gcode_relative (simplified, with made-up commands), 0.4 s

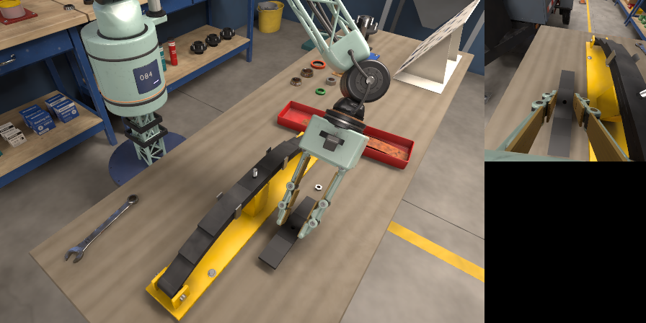R 1024 -273 47, 1 -60 -80, -100 -2 0, 44. Camera 1173 -673 645, -43 56 -71, 78 62 2

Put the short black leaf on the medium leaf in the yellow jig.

G91 G1 X-23.4 Y0.5 Z76.8 A0.0 B0.0 C0.0 S34.4
